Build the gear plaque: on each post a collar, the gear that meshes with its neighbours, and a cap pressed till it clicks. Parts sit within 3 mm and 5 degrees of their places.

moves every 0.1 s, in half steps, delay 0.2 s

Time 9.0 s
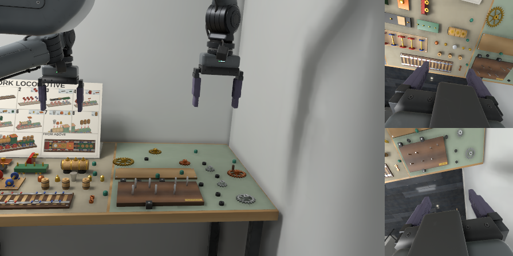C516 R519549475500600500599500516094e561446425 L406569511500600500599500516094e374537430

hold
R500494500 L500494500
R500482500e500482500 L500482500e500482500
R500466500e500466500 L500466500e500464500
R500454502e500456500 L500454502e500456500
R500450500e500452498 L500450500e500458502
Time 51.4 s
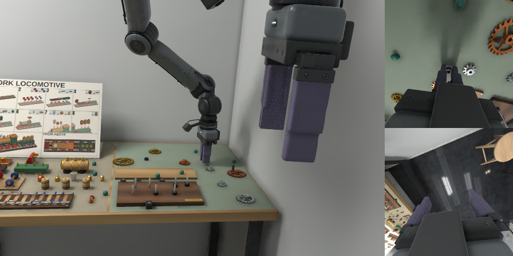C516 R526528338500600500502500400094e471424303 L521622569500600501529501404015e456512561

L465442449
L453460435498500500500
L445486422
L441500414
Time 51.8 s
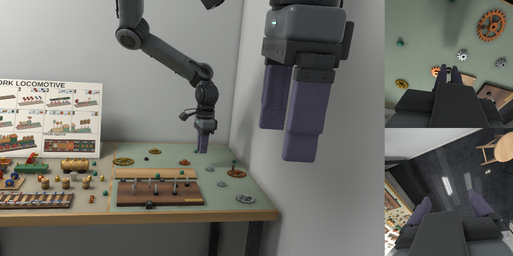C516 R526528338500600500502500400094e471424303 L515610560500600501529501404015e445508564

L443502414
L444502416
L444502418
L444500416
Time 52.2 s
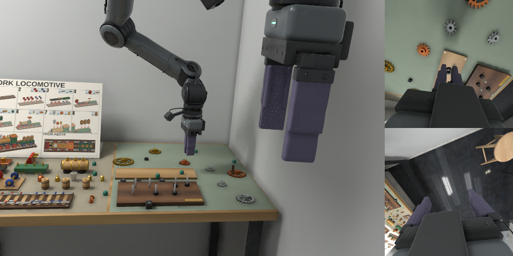C516 R526528338500600500502500400094e471424303 L501610540500600500529500404015e434508561

L444500416
L444500418
L444500418
L444502420
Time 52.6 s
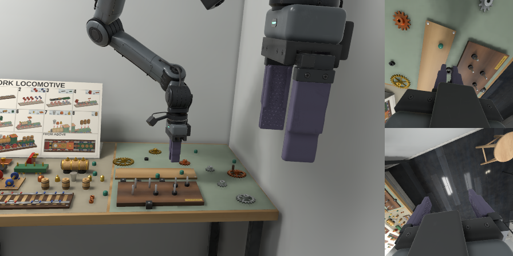C516 R526528338500600500502500400094e471424303 L490610523500600500529500404015e424508556

L449506425
L463506445
L476502467
L490502486
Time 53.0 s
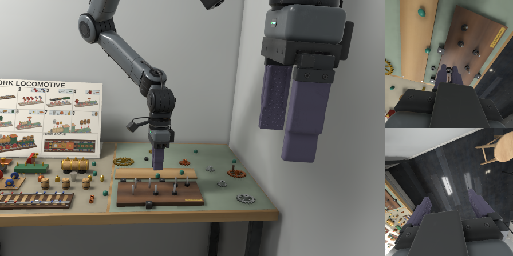C516 R525528338500600500502500400094e471424303 L478611507500600500529500404015e421507555

hold
L500500500
hold
L500502500
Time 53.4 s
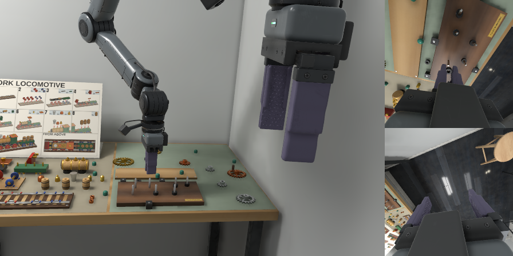C516 R526528338500600500502500400094e471424303 L476611504500600500529500404015e421507555

L500512502
L500520502
L500522500
L502522500
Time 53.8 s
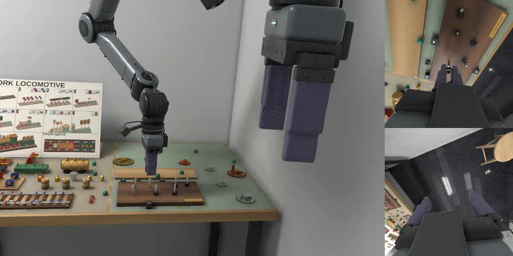C516 R526528338500600500502500400094e471424303 L476613504500600500529500404015e422507555

L502524500
L500526500e514508498
L500530500
L500530500
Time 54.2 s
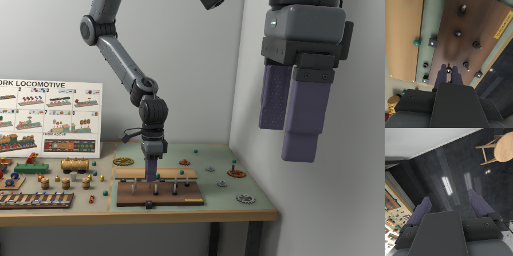C516 R525528338500600500502500400094e471424303 L476619504500600500529500404015e424509553

L502524500
L500514500500500500510
L500506500
hold
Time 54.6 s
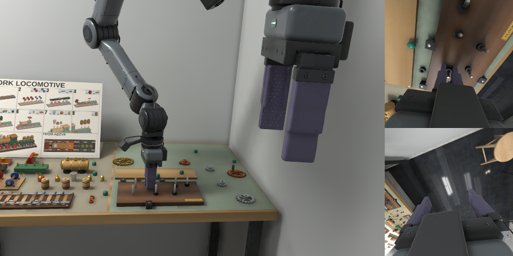C516 R525528338500600500502500400094e471424303 L476624504500600500529500404015e426511552

hold
hold
hold
hold
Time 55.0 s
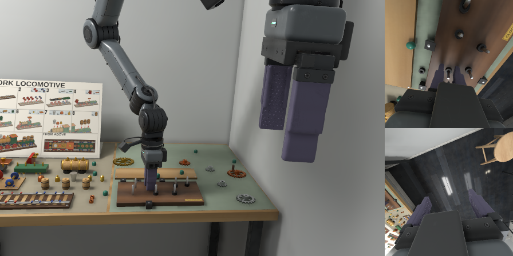C516 R526528338500600500502500400094e471424303 L476624504500600500529500404025e426511552

hold
L500486500
L500472500
L500460502
L501454504
L497462519
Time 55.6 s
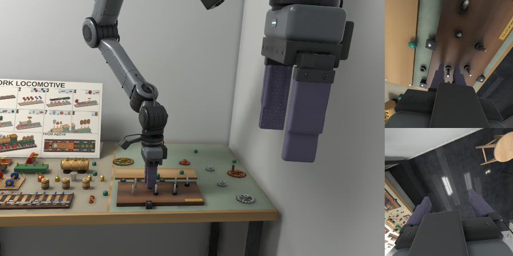C516 R525528338500600500502500400094e471424303 L476619504500600500529500404025e424509554

L492474538
L487482569
L485488594e492450550
L481494606e501446555
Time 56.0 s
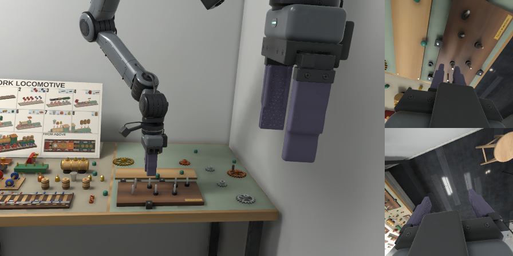C516 R526528338500600500502500400094e471424303 L475612510500600500529500404025e420503559

L483498606e502446550
L481500606e506448546
L481500608e509448541
L481500606e510450537
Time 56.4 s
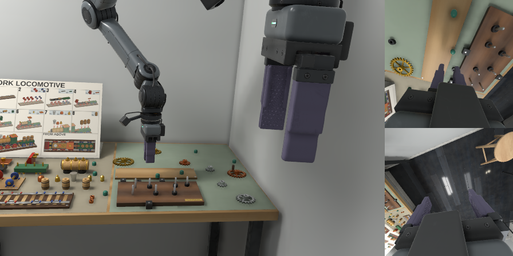C516 R526528338500600500502500400094e471424303 L471611533500600500529500404025e421491570

L481502606e511456533
L482508602e512466526
L485512594
L489514569
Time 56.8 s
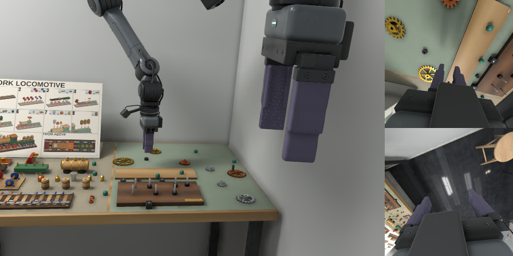C516 R526528338500600500502500400094e471424303 L467612557500600500529500404025e423481578

L491512542
L497506517
hold
L500500500
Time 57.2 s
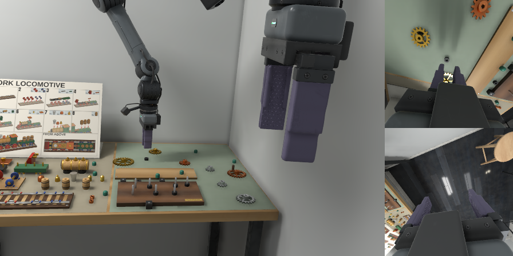C516 R525528338500600500502500400094e471424303 L465614570500600500529500404025e425480579

hold
hold
hold
L500524502
L503546504
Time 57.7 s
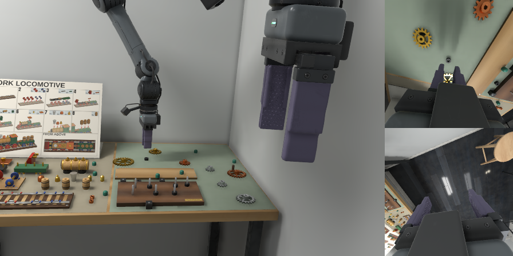C516 R526528338500600500502500400094e471424303 L465615570500600500529500404025e425480579

L502550500
L502542500
L500534500
L500524500500500500475
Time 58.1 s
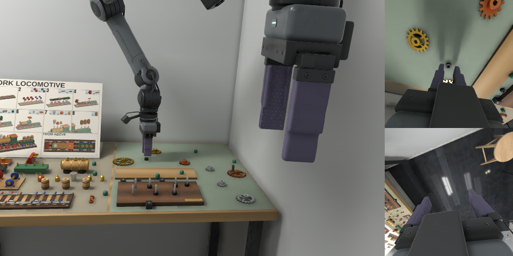C516 R525528338500600500502500400094e471424303 L465624571500600500529500404025e426490574

L500514500
L500506502
hold
hold
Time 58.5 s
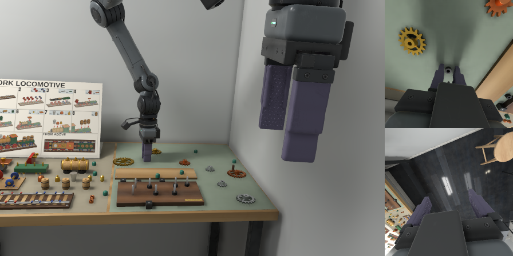C516 R526528338500600500502500400094e471424303 L465628571500600500529500404025e426493572

hold
hold
hold
L500480500
L500460500
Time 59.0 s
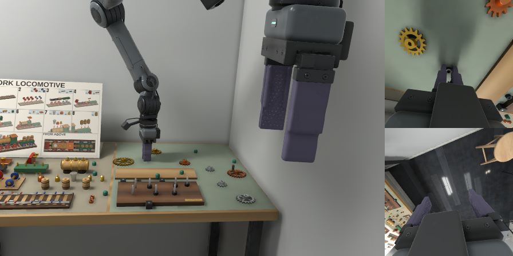C516 R526528338500600500502500400094e471424303 L465628571500600500529500404015e426493572

L499454494
L498456478
L499448458
L502442439
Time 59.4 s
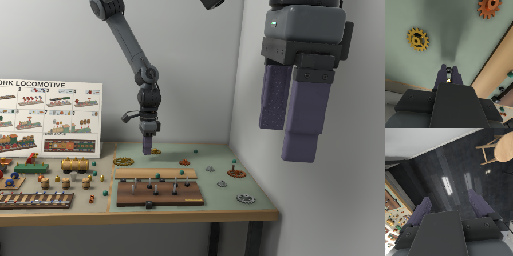C516 R526528338500600500502500400094e471424303 L465619569500600500529500404015e424485576

L500462417e488484502
L500486403e485514484
L501500396e481532473
L501502398
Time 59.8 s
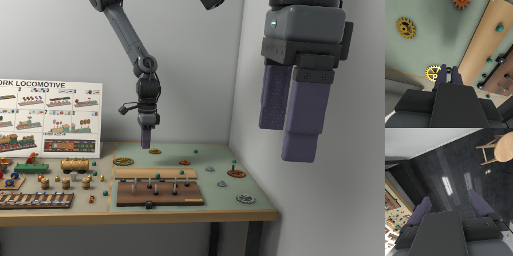C516 R526528338500600500502500400094e471424303 L465610552500600500529500404015e421482576

L500500399
L500500399
L500500399
L501500398
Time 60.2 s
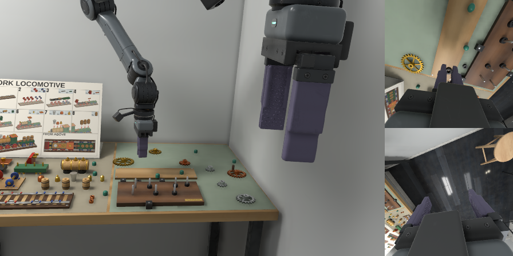C516 R525528338500600500502500400094e471424303 L465610529500600500529500404015e417491568

L502502402
L501504409
L499504433
L499504460
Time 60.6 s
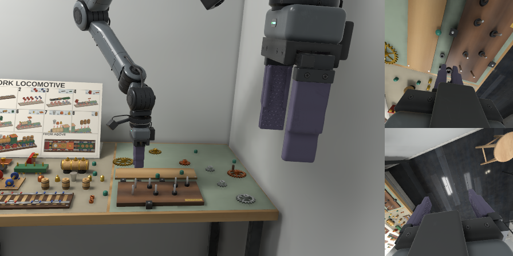C516 R526528338500600500502500400094e471424303 L465611508500600500529500404015e415500558

L501502482
hold
hold
hold
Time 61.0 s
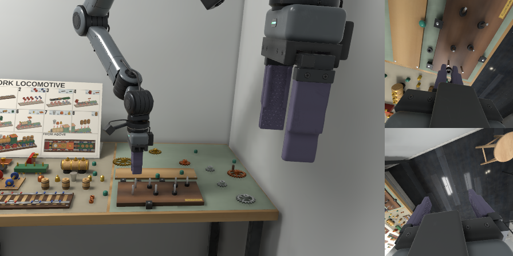C516 R525528338500600500502500400094e471424303 L465611502500600500529500404015e416503556

L500512502
L498524502
L500524500
L500520500
L500524502
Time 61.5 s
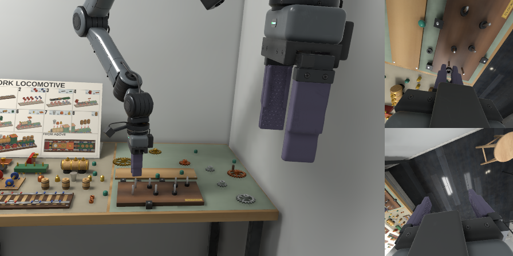C516 R525528338500600500502500400094e471424303 L465615502500600500529500404015e416504554

L500526500
L502530500e513514494
L500530500
L500524500
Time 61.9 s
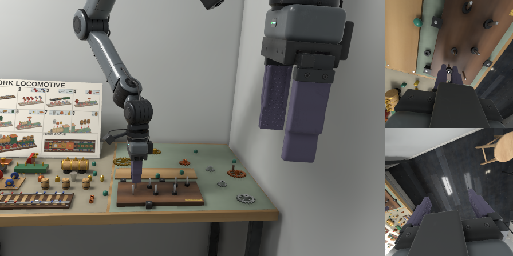C516 R525528338500600500502500400094e471424303 L465620502500600500529500404015e418507553

L500514500500500498510
L500506500
hold
hold
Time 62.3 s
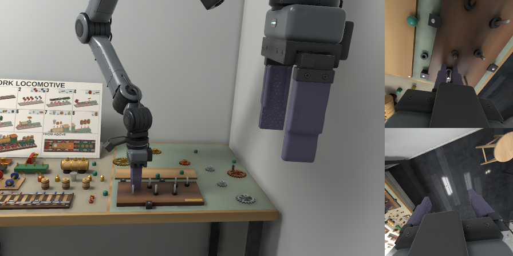C516 R525528338500600500502500400094e471424303 L465624502501600500529500404015e419508552

hold
hold
L500486500
L500470500
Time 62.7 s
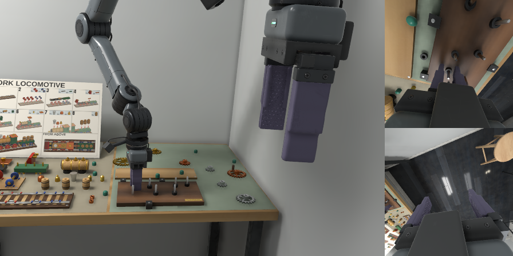C516 R526528338500600500502500400094e471424303 L465624502501600500529500404025e419508551

L500458502
L500454502500498500500
L500470502500490502500
L501488506500482502500
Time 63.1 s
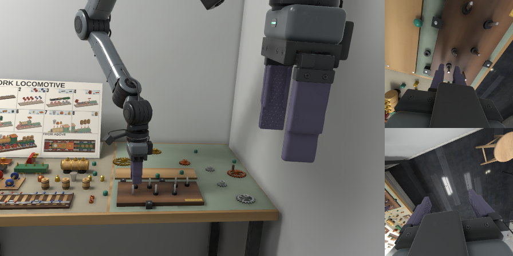C516 R526528338500600500502500400094e471424303 L465616502501600500530500405025e417504555

L499494508500472500500
L498492514500466500500
L498492514500466500500
L500494514500466500500
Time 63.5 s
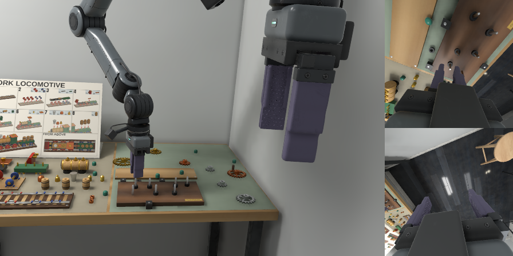C516 R525528338500600500502500400094e471424303 L465614505500600500548500412025e412503552

L500494514500464500500e477492485
L501494516502464500500e479492485
L501494516502466500500
L499496516500466500500
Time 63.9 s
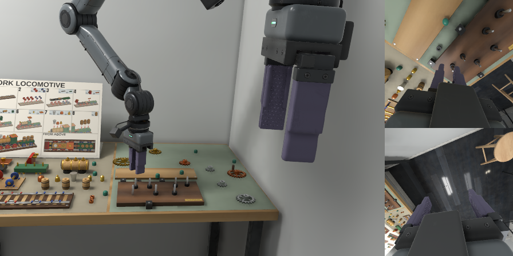C516 R526528338500600500502500400094e471424303 L465612508500600500570500428025e407501548

L499500516500464500500
L501502516500464500500
L501504516500466500500
L501504518500466500500
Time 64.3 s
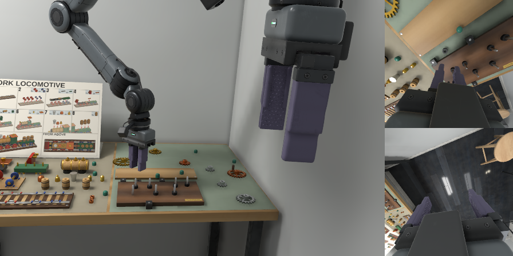C516 R526528338500600500502500400094e471424303 L465612511500600500587500450025e401501542

L501504516500464500500e485502470
L501504516500464500500
L501504516500466500500
L500504514500466500500
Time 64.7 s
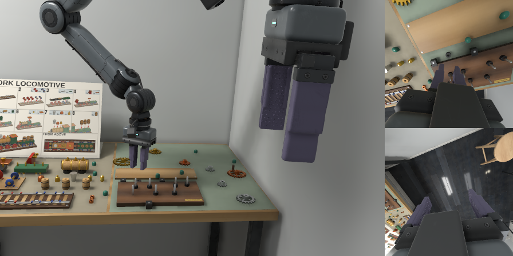C516 R526528338500600500502500400094e471424303 L465613516500600500598500478025e398501534

L500506514500464500500
L501506516502466500500
L500504510502472500500
L499502506500478500500e497502480
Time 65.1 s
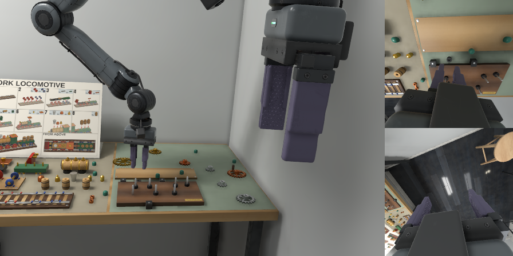C516 R526528338500600500502500400094e471424303 L465614519500600500600500504025e396502525

L501500504500486500500
hold
hold
hold
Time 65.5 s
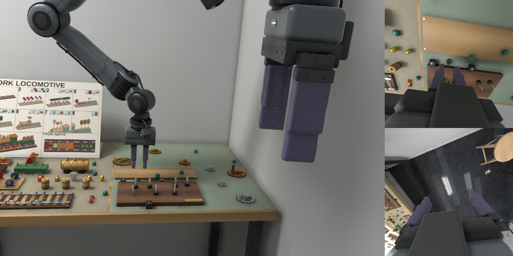C516 R526528338500600500502500400094e471424303 L465614519500600500599500513025e395503522

L500524498500498500500
L501546496500494500500
L501550496
L500542498500498498500
L498532500500498498500
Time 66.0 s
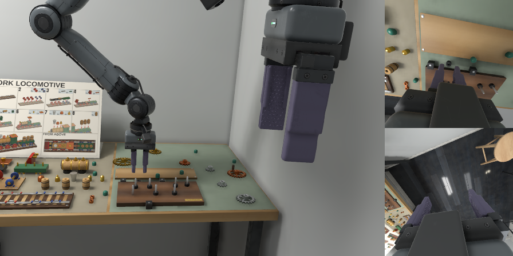C516 R526528338500600500502500400094e471424303 L465621519500600500599500515025e399506521

L500524500500498500475
L502514500
L500506500
L498502500
